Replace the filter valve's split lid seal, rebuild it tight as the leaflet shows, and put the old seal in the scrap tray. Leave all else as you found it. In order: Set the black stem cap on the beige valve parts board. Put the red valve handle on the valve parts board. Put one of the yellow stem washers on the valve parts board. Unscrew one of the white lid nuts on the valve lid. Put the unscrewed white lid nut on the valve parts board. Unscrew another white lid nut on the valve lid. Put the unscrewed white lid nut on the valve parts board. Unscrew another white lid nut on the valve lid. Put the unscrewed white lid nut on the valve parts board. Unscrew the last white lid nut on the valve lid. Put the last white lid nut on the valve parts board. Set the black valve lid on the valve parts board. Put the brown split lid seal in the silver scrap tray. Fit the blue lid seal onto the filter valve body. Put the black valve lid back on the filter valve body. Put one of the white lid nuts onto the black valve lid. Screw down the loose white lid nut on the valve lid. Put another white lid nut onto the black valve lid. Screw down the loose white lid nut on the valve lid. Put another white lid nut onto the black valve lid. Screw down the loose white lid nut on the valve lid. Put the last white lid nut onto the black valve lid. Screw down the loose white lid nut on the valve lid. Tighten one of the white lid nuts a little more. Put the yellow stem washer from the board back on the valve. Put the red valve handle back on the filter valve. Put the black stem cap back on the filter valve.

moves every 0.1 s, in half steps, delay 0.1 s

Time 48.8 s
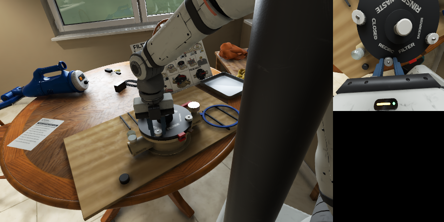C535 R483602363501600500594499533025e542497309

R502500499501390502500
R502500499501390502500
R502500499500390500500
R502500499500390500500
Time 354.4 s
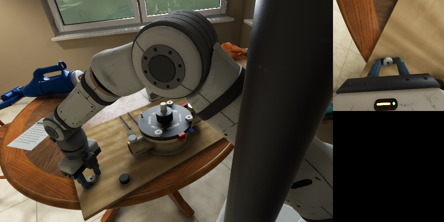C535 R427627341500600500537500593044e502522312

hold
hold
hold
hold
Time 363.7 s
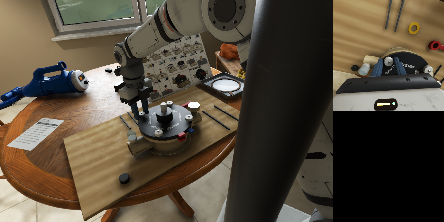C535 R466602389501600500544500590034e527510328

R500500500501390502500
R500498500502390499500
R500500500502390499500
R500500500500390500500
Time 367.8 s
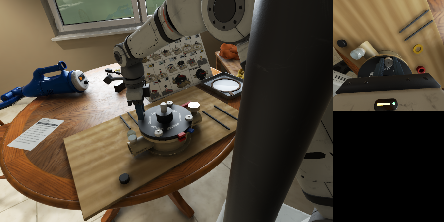C535 R466602389500600501529499596025e527510327

R502496499497610499500
R502496499497610499500
R501496497498610501500
R501496497498610501500
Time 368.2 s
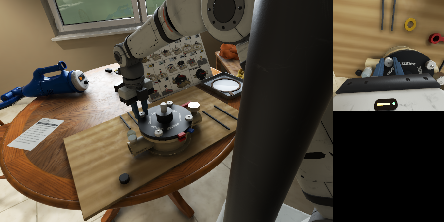C535 R466602389501600500586499552025e527510328

R501496497498610501500
R501496497498612501500
R501496497498612501500
R501496497498610501500
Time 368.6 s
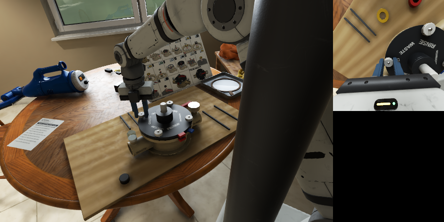C535 R466602389501600500592499461025e527510328

R501496497498610501500
R501496497498610501500
R499496498498610501500
R499496498498610501500
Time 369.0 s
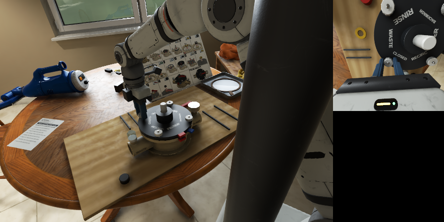C535 R467602389500600500533500406025e527510328

R499496498498612501500
R499496498498612501500
R499496498498602501514
R499496498498564501508
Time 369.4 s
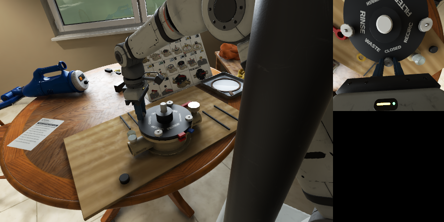C535 R467602389500600500462500407025e527510327

hold
R500498500
R501502502500500500500
hold
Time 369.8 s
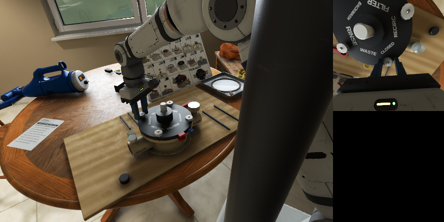C535 R466602389500600500445500416033e528510328

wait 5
R502500499
hold
R500500500
hold
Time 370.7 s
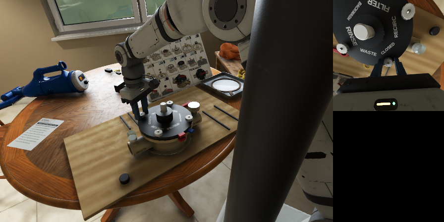C535 R467602389500600500446500416033e528510327

hold
R500500500500454500500
R500500500500408500500
R500500500500390500500
R500500500501390502500
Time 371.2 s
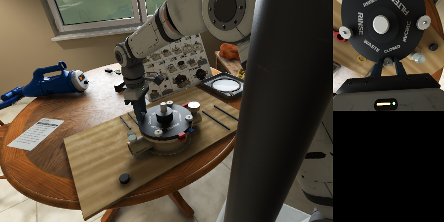C535 R466602389500600500497500400033e527510328

R500500500501390502500
R502498499500390500500
R500498500502390499500
R500500500502390499500
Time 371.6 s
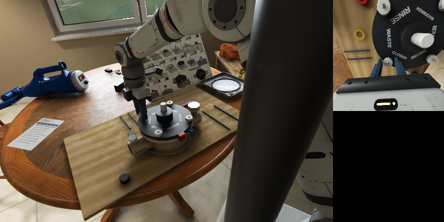C535 R467602389500600500572500431033e527510328

R500500500500388500500
R500500500500388500500
R500500500500390500500
R502500499500390500500
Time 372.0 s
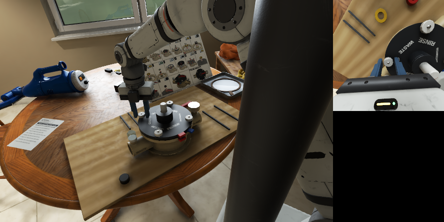C535 R466602389501600500598500518033e527510328

R500500500500390500500
R500498500501390502500
R500500500501390502500
R500500500500390500500
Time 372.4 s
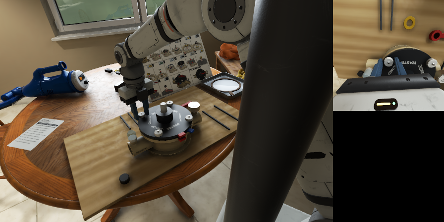C535 R467602389500600500553500585033e528510328

R500500500502390499500
R500500500502390499500
R502498499500390500500
R500500500500390500500
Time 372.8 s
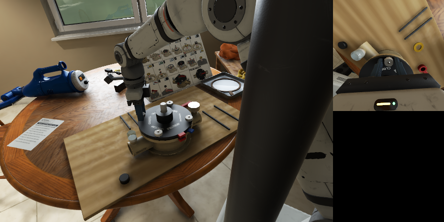C535 R467602389501600500473500596033e527510328

R500500500501390502500
R500500500501390502500
R500498500500390500500
R500500500502390499500
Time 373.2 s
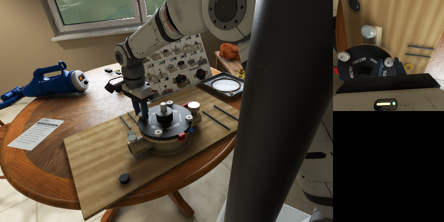C535 R467602389500600500410500545033e527510328

R500500500503390501500
R500498500501390502500
R500498500500388500500
R500500500500396500500
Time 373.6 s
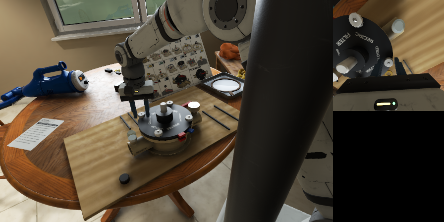C535 R467602389500600500407500464033e528510327

R500500500500436500500
R500500500500478500500
hold
R500500500500500500480
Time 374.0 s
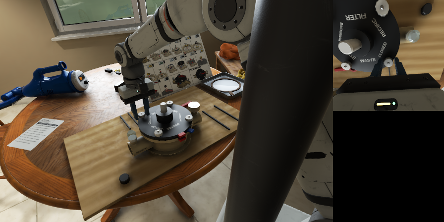C535 R466602389500600500415500447033e527510328

hold
hold
hold
hold
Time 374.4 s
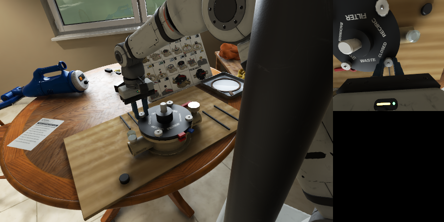C535 R467602389500600500415500447025e527510328

hold
R500500500500548500500
R500500500500594500500
R500500500500608500500
R500500500500610500500
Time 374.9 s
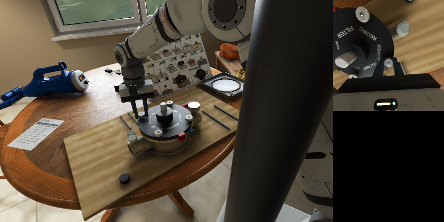C535 R466602389500600500400500499025e527510327

R500500500500610500500
R502500499498610501500
R502500499498610501500
R502500499499612498500
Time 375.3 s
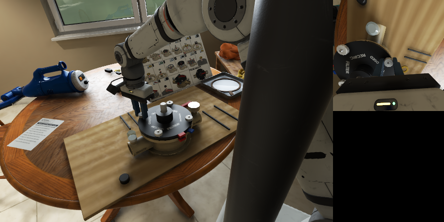C535 R466602389500600501432499573025e528510327

R502500499499612498500
R502500499497610499500
R502500499497610499500
R502500499497610499500
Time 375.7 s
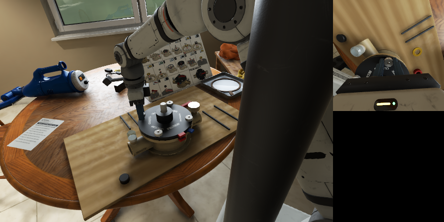C535 R466602389500600501519499598025e527510327

R502500499498610501500
R502500499498610501500
R502500499498610501500
R501500497498612501500
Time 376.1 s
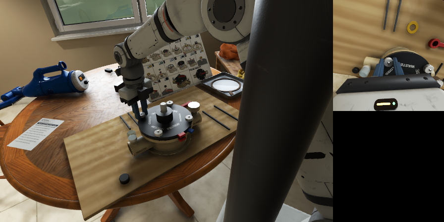C535 R466602389501600501586499552025e527510327

R501500497496612502500
R501500497496610502500
R501500497498610501500
R501500497498610501500
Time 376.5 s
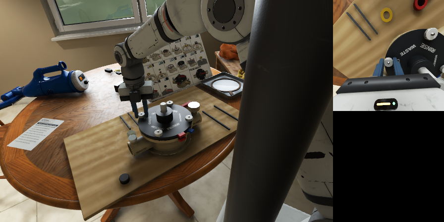C535 R466602389501600500598500481025e527510328

R501500497498610501500
R501500497498610501500
R501500497498610501500
R499500498498612501500
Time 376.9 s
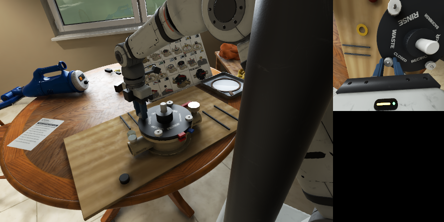C535 R467602389500600500552500415025e528510328

R499500498497612499500
R499500498497610499500
R499500498497610499500
R499500498498602501514
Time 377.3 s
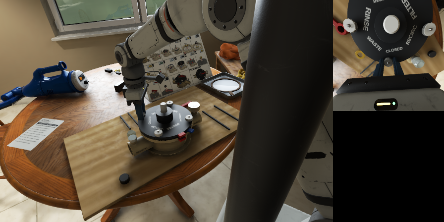C535 R467602389500600500471500404025e527510328

R500500500498564501509
hold
R500500500500504500500
hold
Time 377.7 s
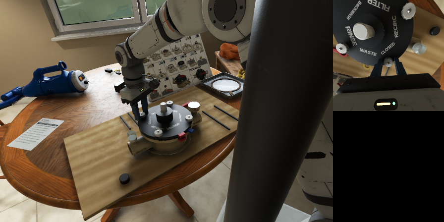C535 R467603389500600500445500416034e527510328

hold
hold
R500500500500454500500
R500500500500406500500
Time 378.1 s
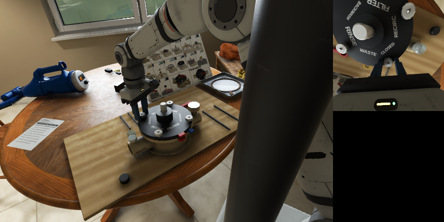C535 R466603389500600500467500406034e527510328

R500500500500390500500
R500498500500390500500
R500498500500390500500
R500500500501390502500
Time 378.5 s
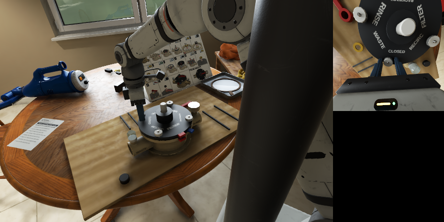C535 R466602389500600500547500412034e527510328

R502500499501390502500
R502500499500390500500
R500500500502390499500
R500500500500390500500
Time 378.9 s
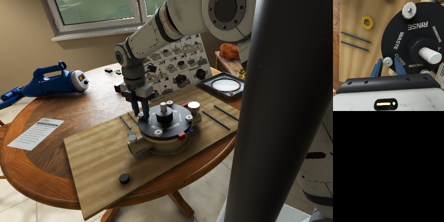C535 R467603389500600500594500466034e527510328

R500498500500388500500
R501500502500388500500
R500500500500390500500
R500500500501390502500
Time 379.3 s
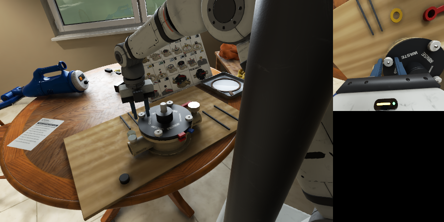C535 R467602389500600499583500556034e527511328

R500500500501390502500
R500500500502390499500
R500500500502390499500
R500500500500390500500
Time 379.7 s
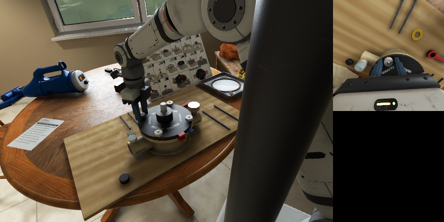C535 R466603389501600500524500597034e527510328

R500498500500390500500
R500498500501390502500
R500500500501390502500
R502500499500390500500
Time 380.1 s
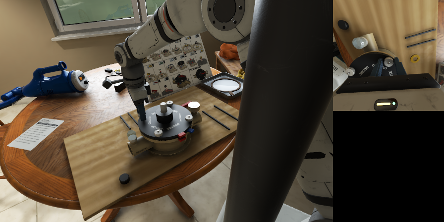C535 R467602389500600500436500577034e527510328

R500500500502390499500
R500500500503390501500
R500500500501390502500
R500500500500390500500
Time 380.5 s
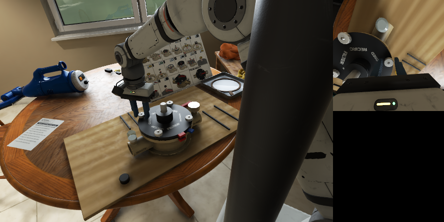C535 R467603389500600500400500504034e528510327

R500500500500390500500
R500498500500396500500
R500498500501436502500
R500500500501478502500
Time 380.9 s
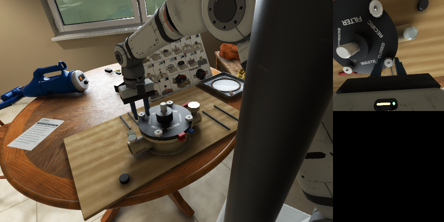C535 R466602389499600500415500447034e528510328

R500500500500496500500
R500500500500500500480
hold
hold
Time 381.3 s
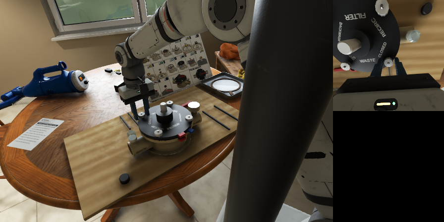C535 R467602389499600500415500447031e528510327

hold
hold
hold
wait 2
R500500500500546500500
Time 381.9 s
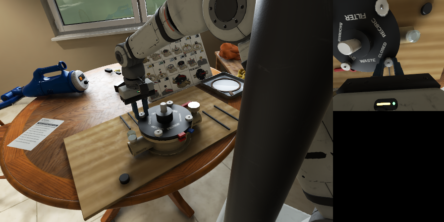C535 R467602389499600500413500451025e528510327

R500500500499594498500
R500500500499610498500
R500500500500610500500
R500500500500610500500
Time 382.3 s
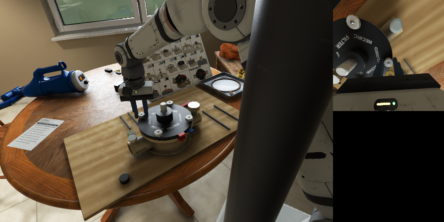C535 R466602389500600501402500520025e528510327

R500500500498610501500
R502500499497610499500
R502500499497610499500
R502500499499610498500
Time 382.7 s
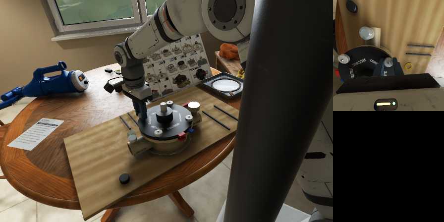C535 R466602389500600500449500586025e527510327

R502500499499610498500
R502500499497612499500
R502500499497612499500
R504500498497610499500
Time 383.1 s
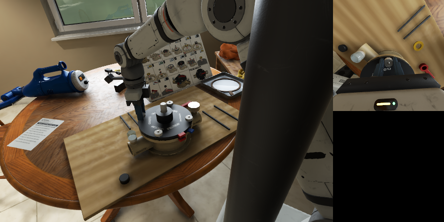C535 R466602389500600501539499592025e527510328

R504500498497610499500
R503500496497610499500
R503500496497610499500
R501500497498610501500
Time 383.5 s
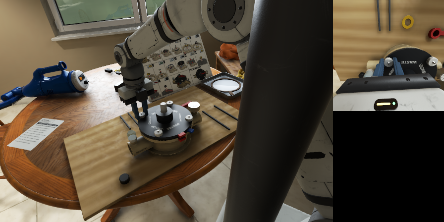C535 R466603389501600501594499533025e527510328

R501500497498610501500
R501500497498612501500
R501500497498612501500
R501500497496610502500
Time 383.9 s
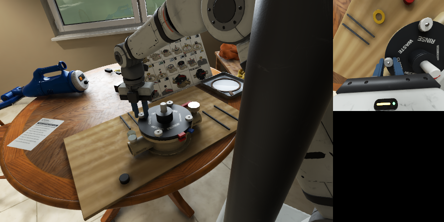C535 R467603389501600501592500461025e527510328

R501500497496610502500
R501500497498610501500
R499500498500610500500
R499500498500610500500
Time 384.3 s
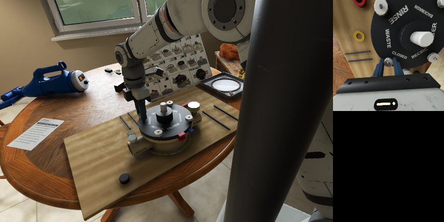C535 R467603389500600500533500406024e527510328

R499500498500610500500
R499500498500610500500
R499500498498604501514
R499500498498564501509
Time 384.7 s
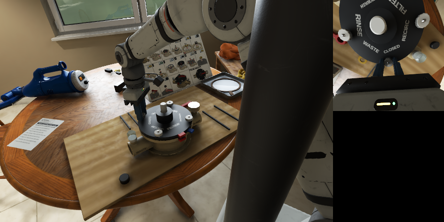C535 R467603389499600500454500411024e528510327

R500500500500522500500
R500500500
hold
hold
R500500500500454500500
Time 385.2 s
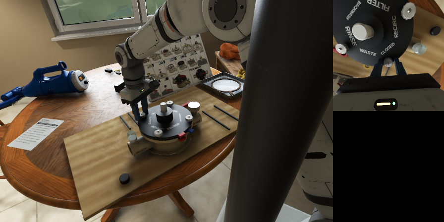C535 R466603389500600500446500416033e528510327

R500500500500408500500
R500500500500392500500
R500498500500390500500
R500498500500390500500
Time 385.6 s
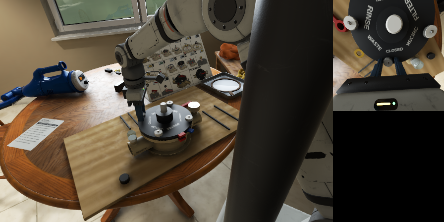C535 R466603389500600500518500402033e527510328

R500500500500390500500
R500500500500388500500
R500500500501388502500
R502500499501390502500
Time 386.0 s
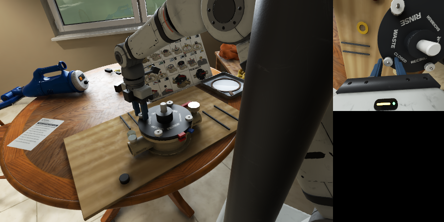C535 R466603389500600499585500448033e527510328

R503500501502390499500
R500500500502390499500
R500500500500390500500
R500498500500390500500
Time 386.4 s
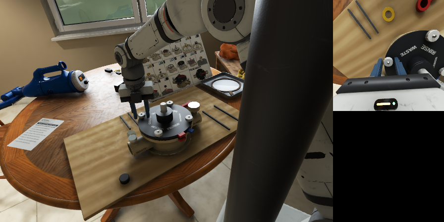C535 R467603389500600500596500528033e527510328

R500498500500390500500
R500500500500390500500
R500500500500390500500
R500500500501390502500
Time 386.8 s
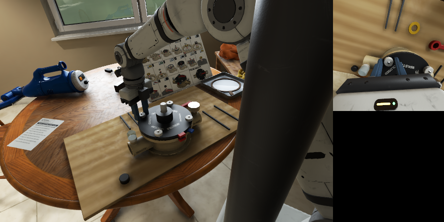C535 R467603389501600500544500590033e527511328

R500500500501390502500
R500500500502390499500
R500500500502390499500
R500500500500390500500
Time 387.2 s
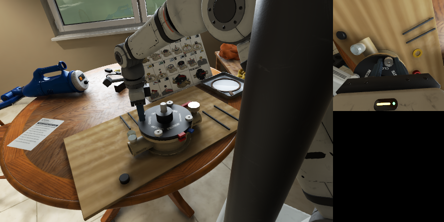C535 R466603389501600500463500593033e527510328

R500498500501390502500
R500500500501390502500
R500500500500388500500
R500500500502388499500
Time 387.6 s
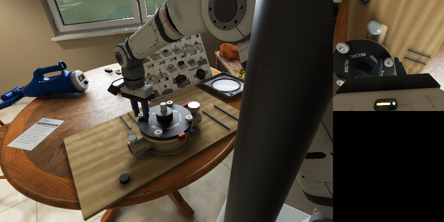C535 R466603389500600500403500524033e527510328

R500500500503390501500
R500498500501390502500
R500500500500398500500
R500500500500436500500
